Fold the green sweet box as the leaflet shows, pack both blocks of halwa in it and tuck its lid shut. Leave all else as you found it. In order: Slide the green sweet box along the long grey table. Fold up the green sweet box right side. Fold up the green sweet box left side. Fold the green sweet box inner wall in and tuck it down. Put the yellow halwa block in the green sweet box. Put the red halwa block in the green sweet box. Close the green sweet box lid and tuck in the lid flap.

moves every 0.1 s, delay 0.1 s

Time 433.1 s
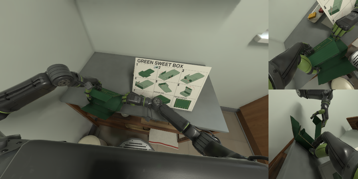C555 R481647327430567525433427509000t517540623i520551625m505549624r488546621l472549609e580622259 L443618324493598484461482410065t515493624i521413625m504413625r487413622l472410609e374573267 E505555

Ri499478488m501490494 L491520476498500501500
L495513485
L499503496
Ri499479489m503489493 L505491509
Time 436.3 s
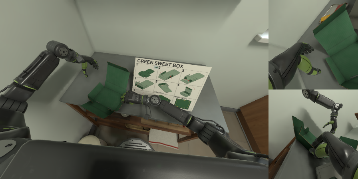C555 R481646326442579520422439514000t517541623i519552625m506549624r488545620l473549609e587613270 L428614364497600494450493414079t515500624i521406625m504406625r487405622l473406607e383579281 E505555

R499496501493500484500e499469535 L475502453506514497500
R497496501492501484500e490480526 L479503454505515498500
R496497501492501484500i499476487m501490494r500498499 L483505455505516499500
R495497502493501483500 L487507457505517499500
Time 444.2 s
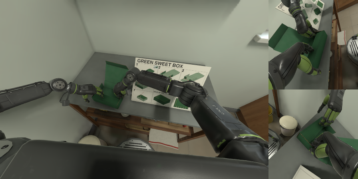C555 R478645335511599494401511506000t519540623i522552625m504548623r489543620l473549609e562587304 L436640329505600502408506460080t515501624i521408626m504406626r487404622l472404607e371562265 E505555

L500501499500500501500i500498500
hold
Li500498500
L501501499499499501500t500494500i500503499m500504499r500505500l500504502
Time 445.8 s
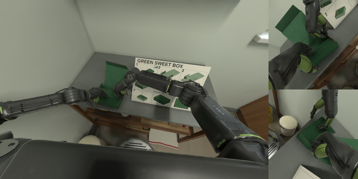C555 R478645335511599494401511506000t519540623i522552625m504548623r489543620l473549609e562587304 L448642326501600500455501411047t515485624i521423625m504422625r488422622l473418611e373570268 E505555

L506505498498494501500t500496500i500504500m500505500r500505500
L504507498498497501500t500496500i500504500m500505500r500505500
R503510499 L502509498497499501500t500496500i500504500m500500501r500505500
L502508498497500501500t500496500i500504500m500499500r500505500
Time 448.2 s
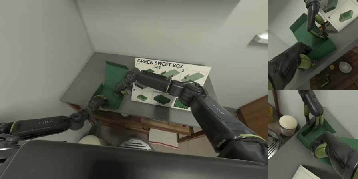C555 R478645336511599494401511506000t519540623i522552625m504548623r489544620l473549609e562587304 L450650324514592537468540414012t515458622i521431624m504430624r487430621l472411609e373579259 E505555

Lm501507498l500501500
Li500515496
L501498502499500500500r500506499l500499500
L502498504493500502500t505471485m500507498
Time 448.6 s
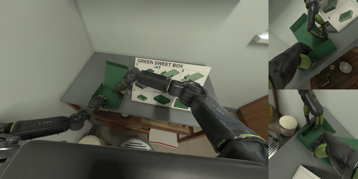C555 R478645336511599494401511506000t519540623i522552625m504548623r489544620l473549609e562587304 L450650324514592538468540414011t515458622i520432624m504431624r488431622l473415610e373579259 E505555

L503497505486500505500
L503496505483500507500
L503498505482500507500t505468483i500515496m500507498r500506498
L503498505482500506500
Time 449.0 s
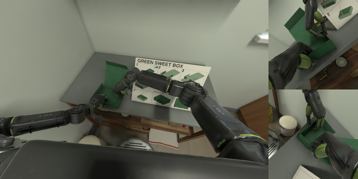C555 R478645336511599495401511506000t519540623i522552625m504548623r489544620l473549609e563587304 L450650324508597522466524409011t515459623i521433624m504433624r487433621l473413610e374577263 E505555

L503499505482500506500t505467481r500504499
L503500503486500505500
L502500502491500503500t505465480i499512497m500504500r501502500
L502500500498500501500
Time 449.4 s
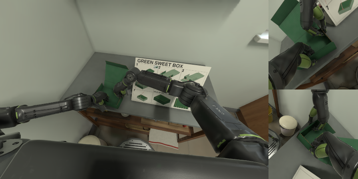C555 R478645336511599495401511506000t519540623i522552625m504548623r489544620l473549609e562587304 L450649325500600500465499406011t515460624i521435624m504434623r487435620l472413610e376577271 E505555

L501501499505500498500
L501501498510500496500
L500501498513500495500
L500501498514500495500
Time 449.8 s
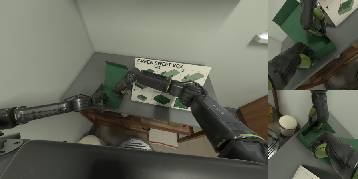C555 R478645336511599495401511506000t519540623i522552625m504548623r489544620l473549609e562587304 L450649325502600506465506406011t515460624i521435624m504434624r488434621l472413610e375576268 E505555

L501501499515500495500i500513496m501505498
L501500499515500495500e498502490
L501500499515501495500t506467481i499514495m501507497r500505499
L501500499514501495500t506469482i499515495
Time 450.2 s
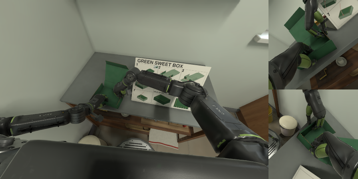C555 R478645336511599495401511506000t519540623i522552625m504548623r489544620l473549609e563587304 L450649324510595529467531411010t515457623i521433625m504432625r488432622l473413610e373577261 E505555

L501500499513500495500
L502499501509500496500t505471484m500508497r500507498
L503498502505500498500
hold
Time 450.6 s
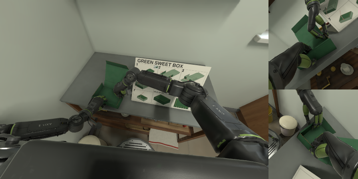C555 R478645336511599495401511506000t519540623i522552625m504548623r489544620l473549609e563587304 L450650323516589542469545416007t515455622i521434625m504433625r487432622l472413610e373579258 E505555

hold
hold
Lt506473485r501507498
hold
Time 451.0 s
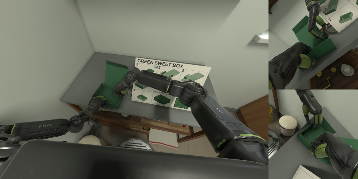C555 R478645336511599495401511506000t519540623i522552625m504548623r489544620l473549609e563587304 L450650323516589543469546417005t515455622i521435624m504434624r487433622l472413610e374579258 E505555

hold
Lm500506497
Lt506474485
hold
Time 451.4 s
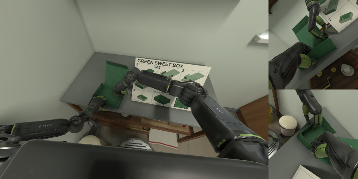C555 R478645336511599495401511506000t519540623i522552625m504548623r489544620l473549609e563587304 L450650323516589543469546417004t515454622i521436624m504435624r488434621l472413610e374579258 E505555

Lt506473485i500513496m500506498
hold
L503497504496500501500i499512496
L503497505489500504500
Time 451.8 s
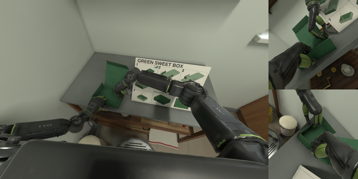C555 R478645336511599495401511506000t519540623i522552625m504548623r489544620l472549609e563587304 L450650323516589543469545417002t515454621i521437624m504436623r488435621l472413610e374579258 E505555

L504496506484500506500
L504496507482499507500
L504496506482500507500
L504496505483500506500i500512496
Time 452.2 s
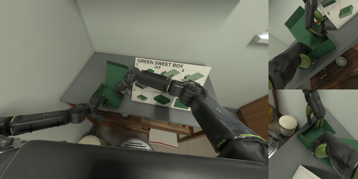C555 R478645336511599495401511506000t519540623i522552625m504548623r489543620l473549609e563587304 L450650324507598520466522408001t515454622i520438623m504437623r488436621l472413610e374577263 E505555

L504496504487500504500t507473485i500511496r500504499
L504497503491501503500t507472484
L503498501499501500500
L503498500507500497500
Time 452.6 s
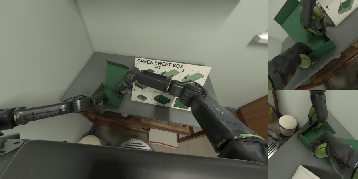C555 R478645336511599495401511506000t519540623i522552625m504548623r489543620l473549609e563587304 L450649324501600504465504406001t515454622i521439623m504438623r488437621l472413610e375576269 E505555

L502498499512500496500
L502498499514500495500
L502499499515500494500
L502499498516501494500m501505498r500504499
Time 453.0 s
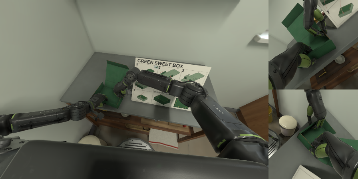C555 R478645336511599495401511506000t519540623i522552625m504548623r489543620l473549609e563587304 L450650324507598521466522408001t515454622i521439623m504437623r488437621l472413610e374577264 E505555

L502499498516501494500
L502499499514500495500i500512496
L502499499511500496500t506473485r500506498
L503498500507500497500m500507497
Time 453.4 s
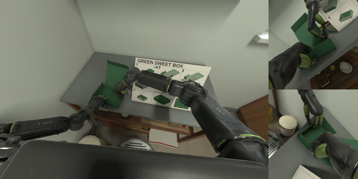C555 R478645336511599495401511506000t519540623i522552625m504547623r489543620l473549609e563587304 L450650324514590540468543415001t515453622i521437624m505436624r487435622l472413610e373579258 E505555

Li499514495
hold
hold
R502508497t501525489i498486494m500496498 L503498502496500502500
R502505497t500508497i499496498m500499499 L503498503490500504500
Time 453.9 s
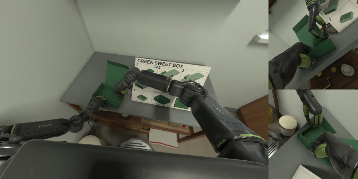C555 R478645336511599495401511506000t519540623i522552625m504548623r489543620l473549609e563587304 L450650324515589542469545416001t515453622i521437624m504436624r487435622l472413610e373579258 E505555

R502502498t500499500i500501500m500501500r500501500l500501500 L503497504487500504500
R502499498t500497500i501503500m500503500r500504500l500504500 L504498503487499504500t507474486r501507497
R501493496t500495500i501506500m500507500r500507500l500506500 L503498502487499505500
R500485494t498482500i500517500m500521501r500521502l499520501 L502499501487500506500
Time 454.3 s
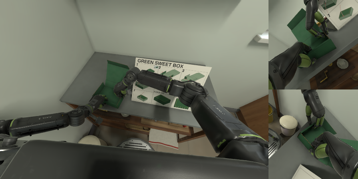C555 R479645335512599494401512506000t518537624i521554626m504549623r489545620l473551609e563587303 L450650324510596527467529410001t515453622i521437624m504436624r487435621l472413610e374578261 E505555

R499479492500501501500t498480501i500524499m500524502r500525502l500524500 L501500501487500505500
R497477490501502502500t498485501i499520499r499524501l500519500e506490504 L501501500487500505500i499516494m500508497r500504499e505497517
R496481487502504504500t498494500i499508500m500509501l501510499 L501502500488500504500
R496488484503506507500i500500501l500505499 L501503499489500504500
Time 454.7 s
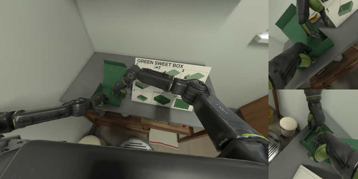C555 R478638332510599494401511507042t516519624i521577625m504573625r488571622l472575610e565584304 L451650324503600509465509407000t517452622i521436624m504437623r488438620l472413610e375577267 E505555

R495496481503509509500 L501504499492499503500
R494500479504511511500i500498500r500501500l500501500 L501506498494499503500
R494502477505511512500 L501507498495500502500t504473485m500506498
R494502477505511513500 L500507498496500501500
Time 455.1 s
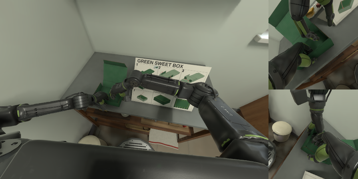C555 R475635325497600499402497520045t515517624i521577626m504576625r488577622l472579609e572588301 L451650325499600497465497406000t517453622i521437624m504438623r488439620l472413610e377577271 E505555

R493502478505511513500 L500507497497500501500
R494501479504511512500
R497500487502507507500
hold
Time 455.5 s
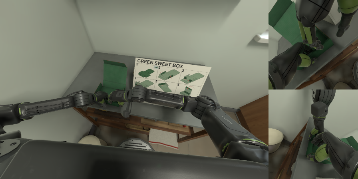C555 R471636316480598508409478535044t515517624i521577625m504576625r488577622l472579609e578600292 L451650325498600495464494407000t516453622i521437624m504438622r487439620l472413610e377577272 E505555

hold
hold
hold
hold
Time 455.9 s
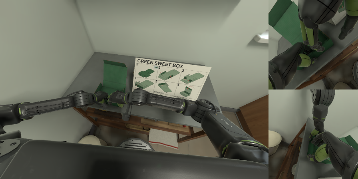C555 R471636315478597509410476537044t515517624i521577625m504576625r488577622l472579609e578601290 L451650325498600495464494407000t516453622i521437624m504438622r487439620l472413610e377577272 E505555

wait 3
R513491493 L500506497
R527483487501500501500 L500504497t503473485
R537484486501502501500e537492488 L500503497
R543490487501504502500 L500502497
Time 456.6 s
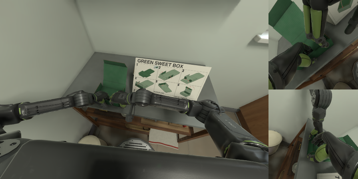C555 R476633312477597509410476537044t515517624i521577625m504576625r488577622l472579609e584600288 L451650325498600494464494407000t516453622i521437624m504438623r487439620l472413610e377577272 E505555

R548495488501505502500 L500501497499499501500
R550498488502505503500 L501500498499497500500
R552500487502505503500 L503499499500494500500
R552501488502505503500 L506499499500491500500
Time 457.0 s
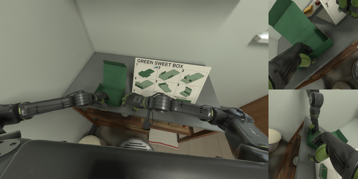C555 R495630307475596513414472542044t515517624i521577625m504576625r488577622l472579609e603597276 L451649324498600493466493406001t516453622i521437624m504438623r487439620l472413610e377577272 E505555

R552501488502506503500 L508500501500488500500
R552500489502506503500 L509500502500486500500
R551501488501506503500 L509499503500485501500
R552501489501506503500 L509500503500484501500
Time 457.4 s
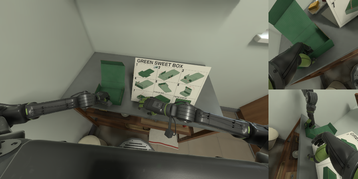C555 R520630302471594519420465549044t515517624i521577625m504576625r488577622l472579609e625583251 L454649325499600493485493401001t516453623i521437624m504437623r487438620l472413610e381583276 E505555

R552501488502505503500 L509500504500483500500
R548500489502505503500 L509500504500484500500
R532500492 L506500503500489500500
R515500496500502501500 L503500501500495500500
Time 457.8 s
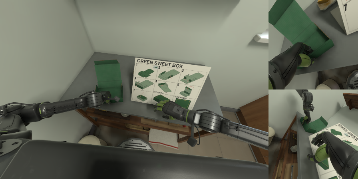C555 R539630299469592523426461554044t515517624i521577625m504576625r488577622l472579609e632569237 L457649327500600493506493400001t516453623i521437624m504437623r487438620l472413610e386589279 E505555

R507500498 L500500501500497500500
R505500498500501500500 L500500501500498500500
R506499499501501500500 L500500500500498500500
R507500498 L501500500500498500500
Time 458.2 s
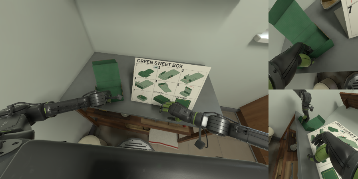C555 R544631298468592524427460556044t515517624i521577625m504576625r488577622l472579609e633564234 L458649328501600493512493401001t516453623i521437624m504437623r487438620l472413610e388591280 E505555

R507500498 L501500500500498500500e503500504
R506499498500501500500 L501500500500498500500t503472484i499517494
R506499498 L501500500500498500500
R505499497500501501500 L501500500500497500500
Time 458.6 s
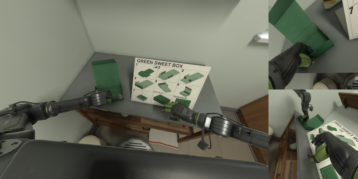C555 R547631297468591525428460557044t515517624i521577625m504576625r488577622l472579609e633561231 L459649328501600493515493401001t516453623i521437624m504437623r487438620l472413610e389591282 E505555

R506499498 L501500500
R506500498 L501500500500498500500
R506500498501501500500e500498493 L501500501500498500500e502503501
R506500498e500499491 L501500501499497500500e503502503
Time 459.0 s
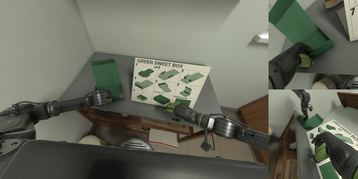C555 R550631297468591526429459557044t515517624i521577625m504576625r488577622l472579609e634559230 L459649328501600494518493402001t516453623i521437624m504437623r487438620l472413610e390592282 E505555

R507500497e500497491 L501500500499497500500
R507499498500501501500 L503500502500493500500
R507499498 L506500505500488500500
R505499498501501500500 L508500507500484500500
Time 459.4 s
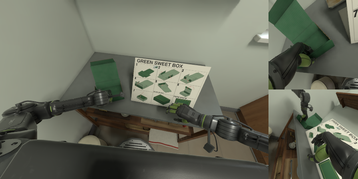C555 R553631296467591526430458558044t515517624i521577625m504576625r488577622l472579609e634559227 L460649329502600493524493403001t516453623i521437624m504437623r487438620l472413610e392593284 E505555

L509500508500483500500
L508500508500484500500
L507500508500485500500
L506500507500487500500
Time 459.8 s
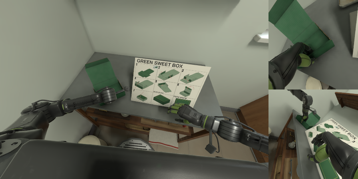C555 R554631296468591527430458558044t515517624i521577625m504576625r488577622l472579609e633558226 L464649333503600494548493412001t516453623i521437624m504437623r487438620l472413610e403600288 E505555

L504500507500488500500
L503500504500492500500
L501500502
hold
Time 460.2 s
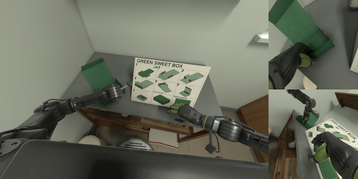C555 R554631296468591527430458558044t515517624i521577625m504576625r488577622l472579609e633558226 L466649335504600494560493420001t516453623i521437624m504437623r487438620l472413610e407602290 E505555

hold
hold
hold
R498499500
R497499499
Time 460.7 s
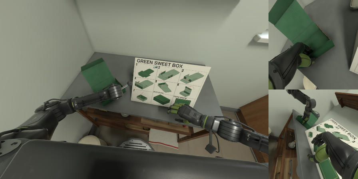C555 R554631296468591527430458558044t515517624i521577625m504576625r488577622l472579609e633558226 L466649335504600494560493420001t516453623i521437624m504437623r487438620l472413610e408602290 E505555

hold
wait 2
Lt501481490i499511496m500504499r500502500
Lt500495498i500503499m500501500r500501500
Lt500502500i500499500m500499500r500498500l500499500
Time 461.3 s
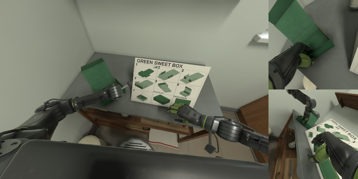C555 R553631295468591527430458558044t515517624i521577625m504576625r488577622l472579609e633559226 L466649335504600494560493420001t515453623i521437624m504437623r487438621l472413610e408602290 E505555

Lt500503500i500496500m500496500r500496500l500496499
Lt500509500i500493500m500493500r500494500l500494498
Lt500529500i500477501m500482501r500484501l500485493
Lt500536501i500474502m500475502r500477501l500483491
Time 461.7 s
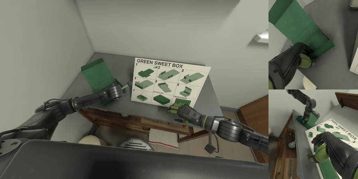C555 R553631295468591527430458558044t515517624i521577625m504576625r488577622l472579609e633559225 L466650335504600494560493420024t515466623i521426625m504428624r487429621l472405607e408602290 E505555

Li500483501m500482502r500483500l500488493
Li500498500m500495501
Lt500504500r500498500l499499500
Lm500502500l499502501
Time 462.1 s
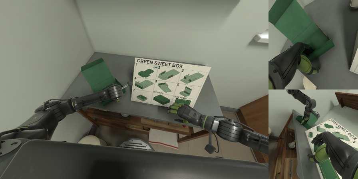C555 R553631295468591527430458558044t515517624i521577625m504576625r488577622l472579609e633558225 L466650335504600494560493420067t515493624i521411626m504412626r487413621l473396602e408602290 E505555

L499498499l500504502
L499497499l500505503
L499495499l500504502
L499489499l500505502
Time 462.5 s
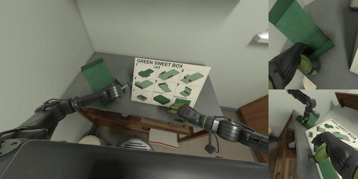C555 R553631295468591527430458558044t515517624i521577625m504576625r488577622l472579609e633558225 L466649335504600494560493420066t515494624i521413626m504413626r487412622l472401605e407602290 E505555

L499478499l500507503e499492507
L499468499e499489510
L500463499l500505502e500489512
L500467499e501488512
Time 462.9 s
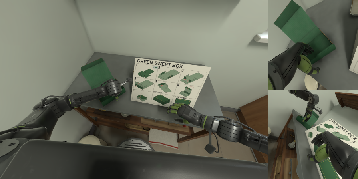C555 R553631295468591527430458558044t515517624i521577625m504576625r488577622l472579609e633558225 L466639335504600494560493420066t515494624i521413626m504413626r487412622l472408608e407599293 E505555

L500481499e500491508
L499493499
hold
hold
hold
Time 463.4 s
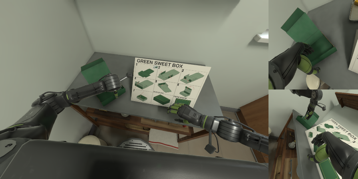C555 R553631295468591527430458558044t515517624i521577625m504576625r488577622l472579609e633558225 L466632335504600494560493420066t515494624i521413626m504413626r487412622l472410609e407596296 E505555

hold
L499500498
L498499498
hold
L499499499
hold
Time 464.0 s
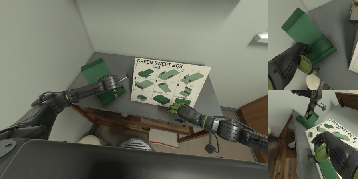C555 R553631295468591527430458558044t515517624i521577625m504576625r488577622l472579609e633558225 L466632335504600494560493420066t515494624i521413626m504413626r487412622l472410609e407596296 E505555

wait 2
L501500501499502500500
L503500503498504499500
L505501505496507499500e503502500
L507501507495510499500e504504500
L509501509495513498500e505503501
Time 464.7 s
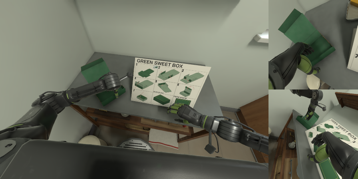C555 R553631295468591527430458558044t515517624i521577625m504576625r488577622l472579609e633559225 L467633336504599490555490417066t515494624i521413626m504413626r487412622l472410609e408596296 E505555

L510501512494516498500e505503501
L511501514494519497500e507504501
L513501516494521496500e507505501
L513500518496522495500e508505501
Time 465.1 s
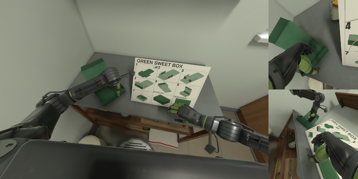C555 R553631295468591527430458558044t515517624i521577625m504576625r488577622l472579609e633559225 L472633341503598481534481408066t515494624i521413626m504413626r487412622l472410609e410598297 E505555

L513498520497524494500e508505500
L511497521499525494500e509505500
L511496523501525493500e509506500
L509496525504525492500e509506500
